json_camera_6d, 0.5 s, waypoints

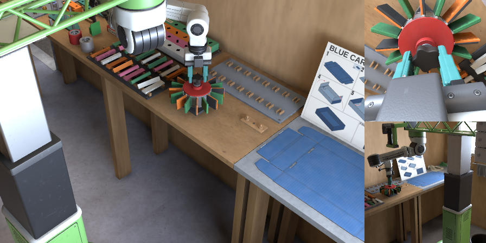R 56 -161 1777, 1 76 65, -100 5 -4, 43. Base. Camera 1161, -1 -76 -65
{"arm": {"position": [0.056, -0.161, 1.777], "rotation": [0.067, 0.650, -0.757, -0.998, 0.053, -0.042], "gripper": 0.043}, "base": [0.000, 0.000, 0.000]}

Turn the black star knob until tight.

{"arm": {"position": [0.055, -0.160, 1.776], "rotation": [-0.868, 0.331, -0.371, -0.497, -0.562, 0.661], "gripper": 0.034}, "base": [0.000, 0.000, 0.000]}
